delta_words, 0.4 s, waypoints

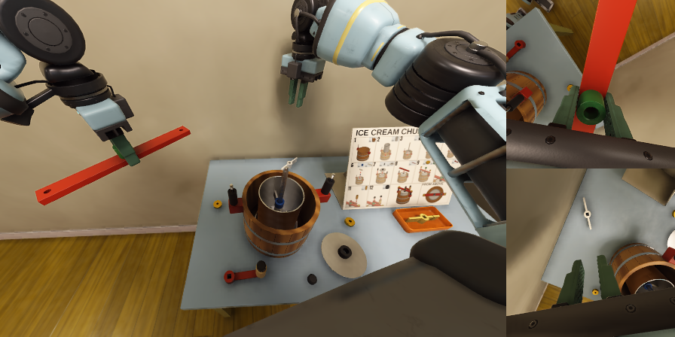R 135 229 531, 0 100 0, 68 0 -73, 20. L -266 235 275, 0 100 0, -75 0 66, 32. Base. Head -18 45. Camera 550, 0 71 71, 100 0 0

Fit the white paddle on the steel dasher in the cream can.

R right 3 down 155 away 1 tipaway 0 L up 1 close 32 B500500500
